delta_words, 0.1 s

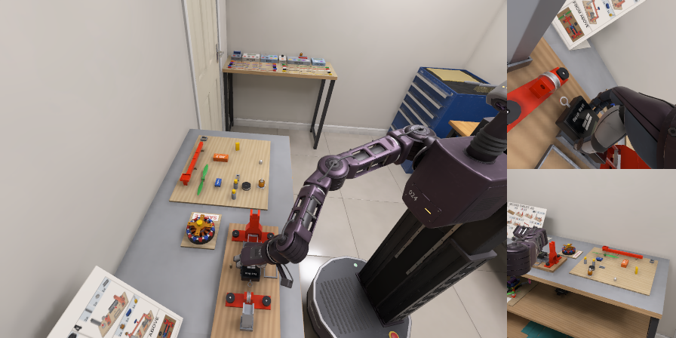R 21 698 341, 0 97 24, -100 -1 5, 51, tips 12 6 105, 20 69 105, 5 69 105, -8 36 47, -18 35 43. Base. Camera 1614, 3 66 75, 100 -4 0

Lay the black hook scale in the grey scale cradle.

R down 1 away 14 tipaway 0 close 15t502522497i499490499m500489497r500500500l500500500 B500500500
